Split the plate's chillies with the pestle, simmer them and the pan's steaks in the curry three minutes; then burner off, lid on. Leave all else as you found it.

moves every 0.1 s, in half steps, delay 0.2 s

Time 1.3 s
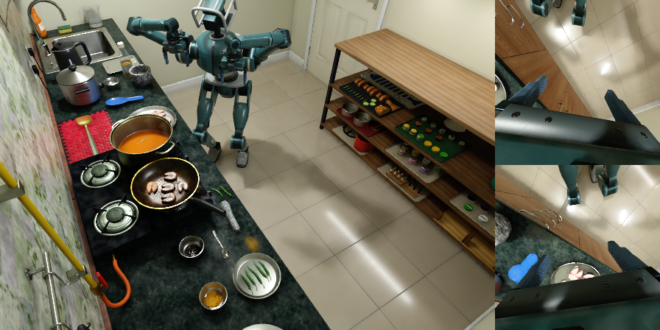C546 R404729665500600501597500477110e345693707 L483732624500600500597500477110e547690662

hold
R500498500 L500496500
R500490500e500490500 L500490500e500490500
R500478500e500478500 L500480500e500478500
R500468500e500466500 L500468500e500466500
R500460500e500460500 L500460500e500460500
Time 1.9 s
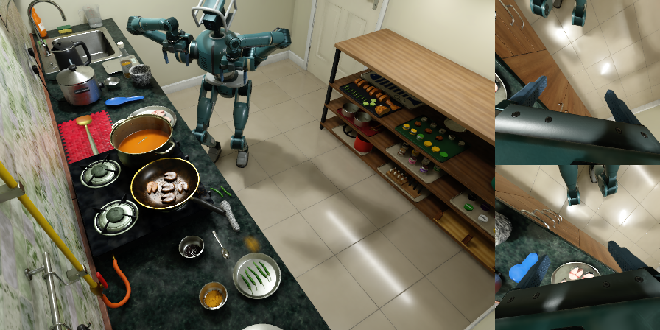C546 R404727665500600501597500477110e345691707 L483730624500600500597500477110e546688662

R500452500e502456499 L500452500e500456500
R500446500e503454500 L500448500e497454500
R500450500e503456500 L500450500e497456500
R500460500e500460500 L500458500e500460500
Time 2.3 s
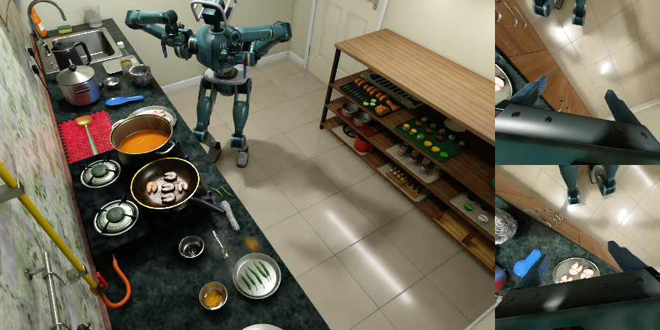C546 R403716665500600501597500477110e345682707 L483720624500600500597500477110e546678662

R500462500e500460500 L500460500e500460500
R500462500e500460500 L500462500e500460500
R500458500e500460500 L500460500e500460500
R500460500e500460500 L500462500e500460500
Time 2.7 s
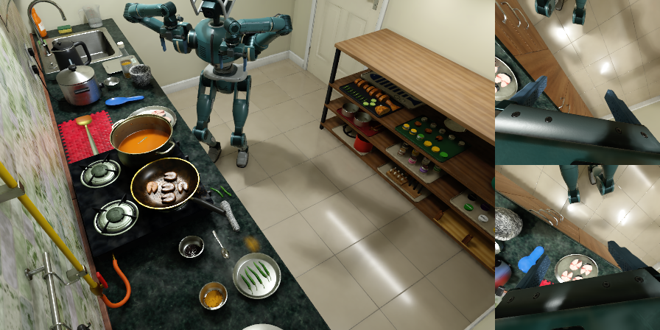C546 R403708665500600501597500477110e345673707 L483710624500600500597500477110e546670662

R500462500e500460500 L500462500e500460500
R500460500e500460500 L500460500e500460500
R500460500e500460500 L500460500e500460500
R500462500e500460500 L500462500e502460499
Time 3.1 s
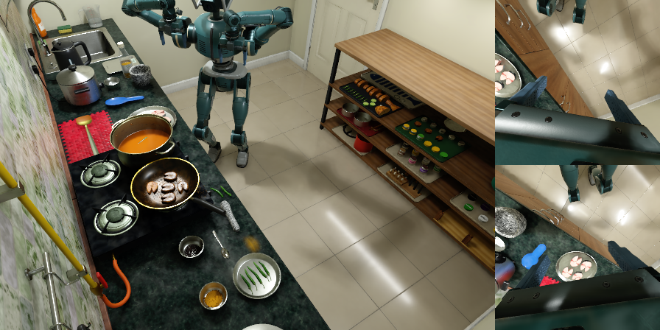C546 R403699665500600501597500477110e345664707 L483702624500600500597500477110e546661662

R500462500e499460498 L500462500e502460499
R500456500e500458500 L500456500e500456500
R500458500e500458500 L500456500e500458500
R500458500e500458500 L500456500e500458500
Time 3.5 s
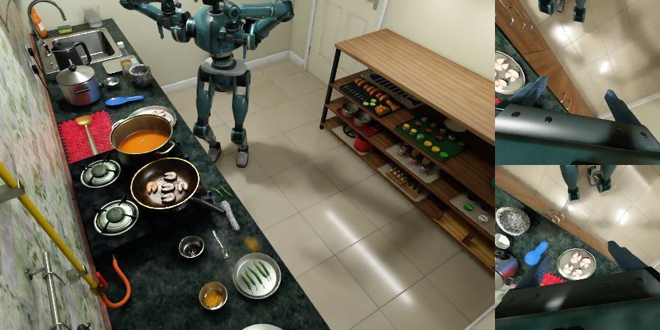C546 R403690665500600501597500477110e345655707 L483693624500600500597500477110e546652662

R500460500e500458500 L500460500e500458500
R500460500e500458500 L500460500e500458500
R500458500e500458500 L500458500e500458500
R500460500e500458500 L500462500e500458500
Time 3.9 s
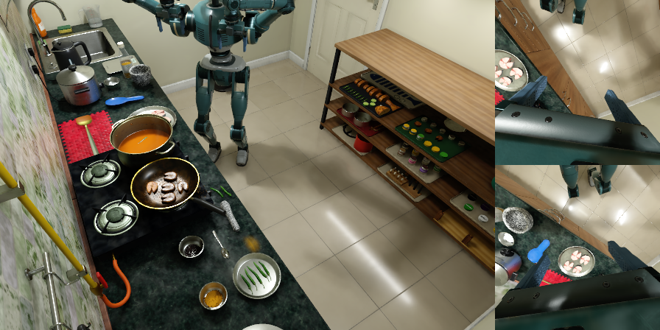C546 R403681665500600501597500477110e345646707 L483684624500600500597500477110e546643662

R500468500e497462500 L500470500e503462500
R500480500e497472500 L500480500e504472499
R500492500 L500490500
R500498500
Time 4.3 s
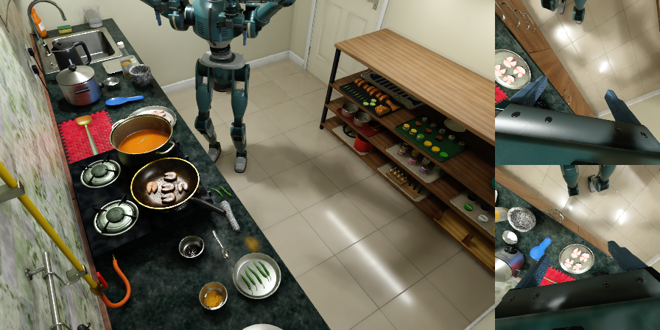C546 R404674665500600501597500477110e345639707 L483677624500600500597500477110e547635662

hold
hold
hold
R471514494494500502500 L527516498493506504500
R438528490489500502500 L557534496487512506500
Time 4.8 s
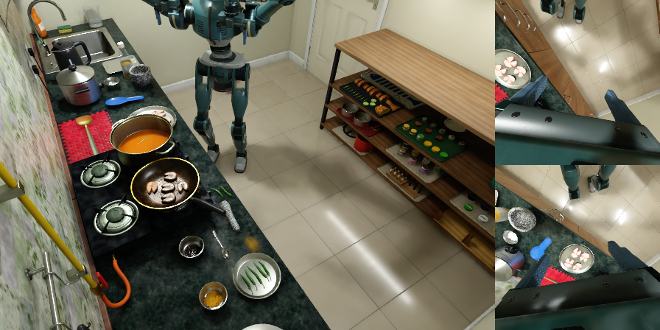C546 R404674665500600501597500477110e345638707 L483677624500600500597500477110e547635662

R417540487484500503500 L580546494481516509500
R405546485481500503500e444558554 L590550494478518508500e599568547
R401548483480500504500e447562561 L594554495477520507500e597580554
R399546484480500504500e453566562 L591554495477520507500e588600553
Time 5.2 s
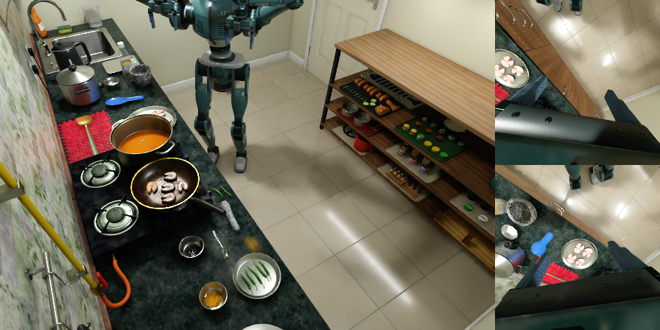C546 R390681663498600492597500478110e334649715 L496685623494599490595502468110e565647668

R401546483481500506500e460570561 L580546494478516506500e570604548
R402546482481500506500e467572560 L565536496483512504500
R412542484483500504500e476562555 L538522499490508501500
R428532491487500503500
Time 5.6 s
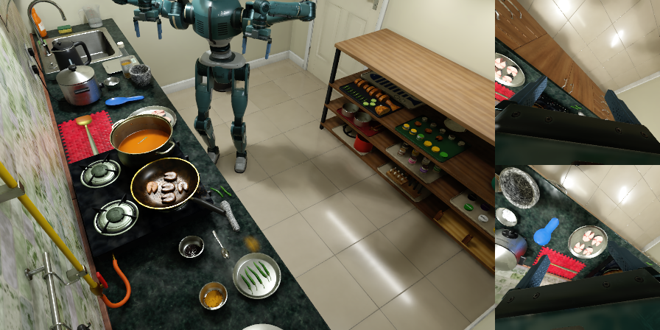C546 R369691660495597478597500478110e325664729 L513695622486596475590501455110e580667679

R461518494
R486506496
R500500497498500501500 L502500499
hold
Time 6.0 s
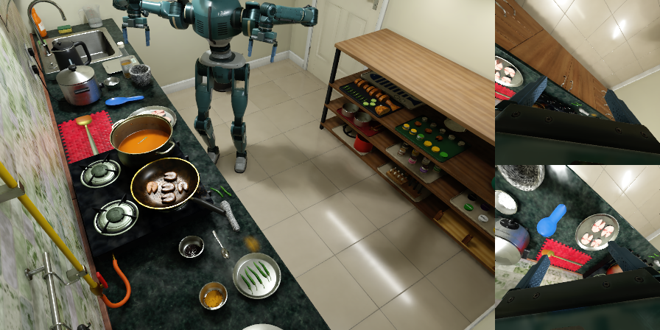C546 R356697658494595470598500478110e323670735 L516697622486595472588500453110e581669680

hold
hold
hold
hold
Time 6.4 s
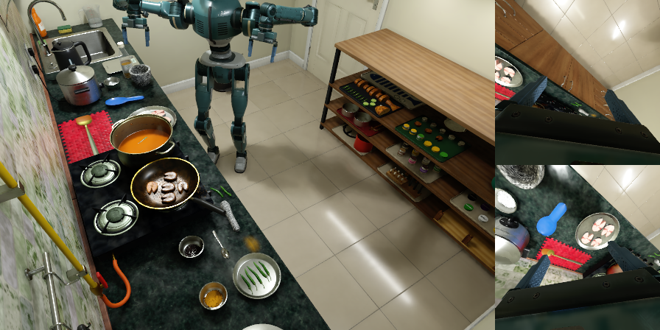C546 R356697658493595470598500478110e323670735 L517697622486595472588500453110e581669680

hold
R511518482497506505494
R525538462492514509485
R538554446488520513500
R543562439485522516485
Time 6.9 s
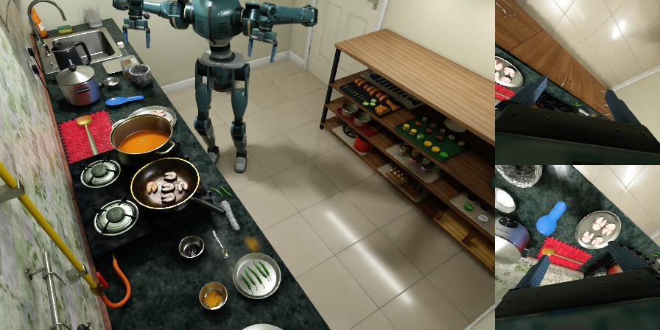C546 R359701654488594468596503473101e324669731 L516697622486595472588500453110e581669680

R544566438483524517500
R546566437482524516491e534470402
R544564435482522516500
R544562435482522516491
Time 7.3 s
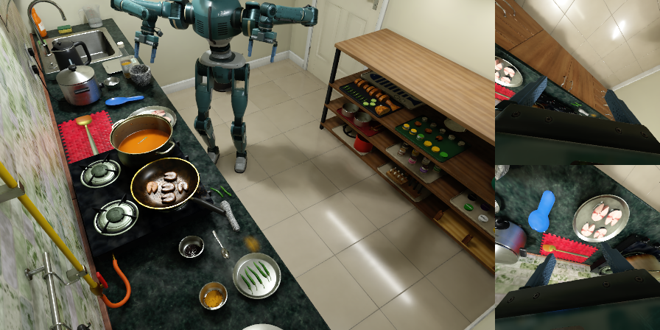C546 R368715641471587461589511456078e329663713 L517697622486595472588500453110e581669680

R544564435479522516500
R544564435479522516491
R546564437478522514500
R546564437478520514491
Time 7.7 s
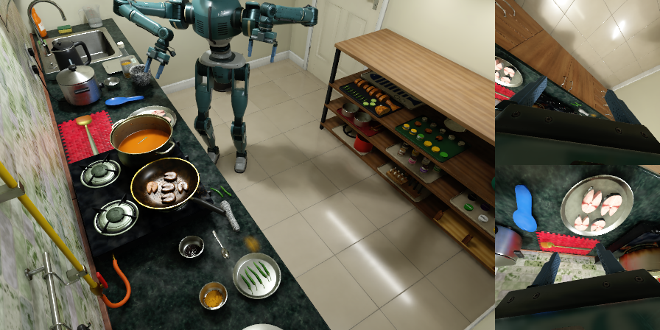C546 R377728627454577456579514441060e341663689 L517697622486595472588500453110e581669680

R546564437478520514500
R544562438476518515491
R544562438476518515500
R544560438476518515491
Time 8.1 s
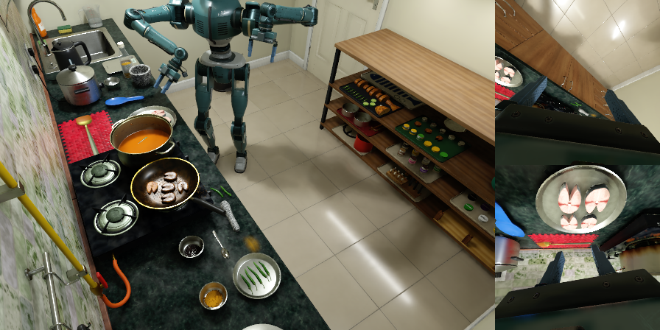C546 R386742614439563452568511428043e360673669 L517697622486595472588500453110e581669680

R544560438475516514500
R544560438475516514494
R538550449478514511500
R530540461482510510500
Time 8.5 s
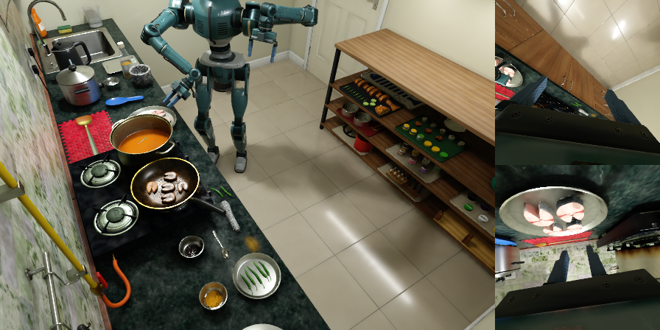C546 R396755600427547451557504418028e382688660 L517697622486595472588500453110e581669680

R516522476
R503506492497502503500
hold
hold
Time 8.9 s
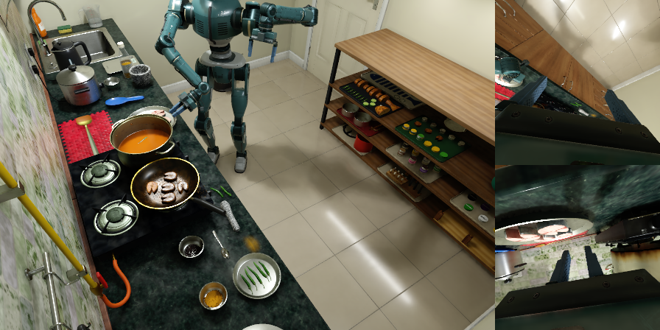C546 R400761595422539451553500415028e393697659 L517697622486595472588500453110e581669680

R499500498
hold
B501501500
B504505499
B508511498
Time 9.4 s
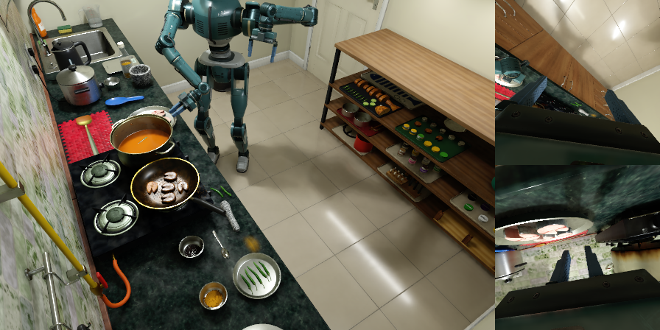C546 R400761595422539451553500415028e393697659 L517697622486595472588500453110e581669680

B512517497
B516523496
B520527496
B523531495
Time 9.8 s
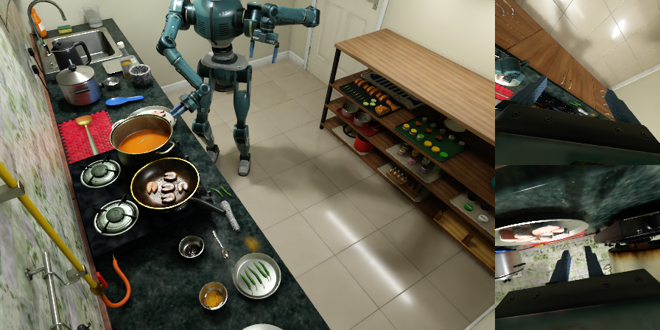C546 R403761590422539452553500415028e398697653 L520697617486595472588500453110e586669673

B525533494
B526535494
B526536494
B527536494
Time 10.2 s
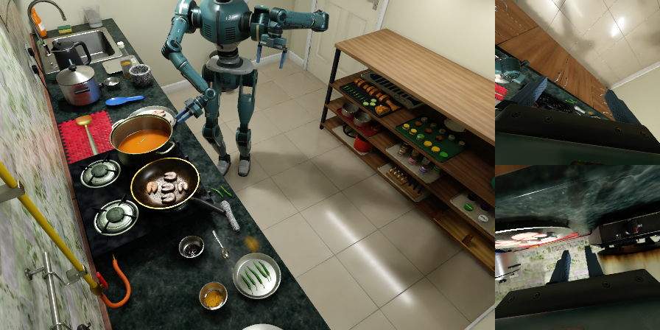C546 R412761578421539453551500414028e408697641 L529697603485595473587500451110e596669658

B526535494
B524533494
B521530495
B519526496
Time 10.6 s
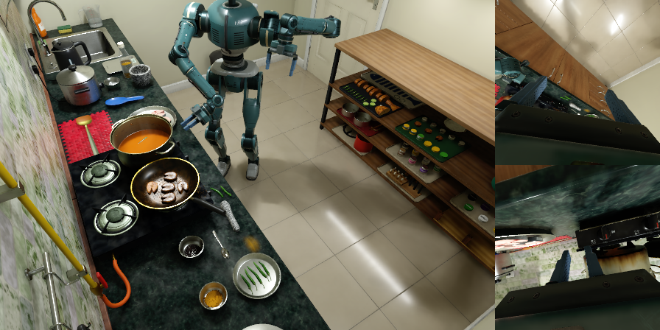C546 R422761565420539454550500413028e419697628 L539697587485595473586500450110e607669641

B516521497
B512516497
B508511498
hold
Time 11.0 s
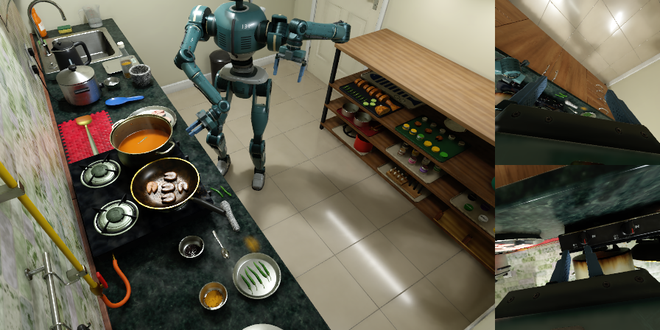C546 R428761555419539455549500413028e425697619 L546697576484595473586500449110e614669630

hold
hold
hold
hold
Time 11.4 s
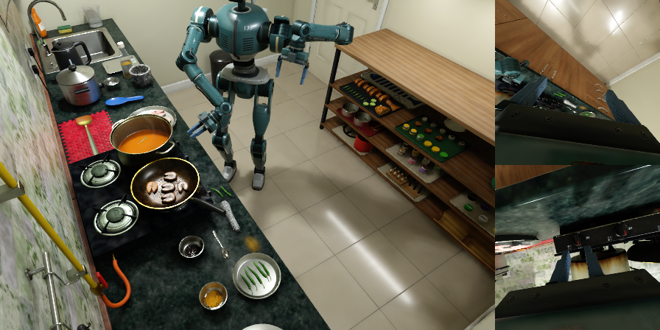C546 R429761554419539455548500412028e426697618 L547697574484595473586500449110e615669629

hold
hold
hold
R481508487
R461518476
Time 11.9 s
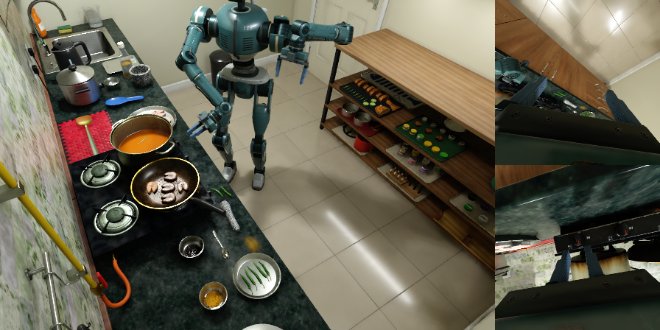C546 R429761554419539455548500413028e426697618 L547697574484595473586500449110e615669629

R447524469
R447524466
R457520471
R466518479
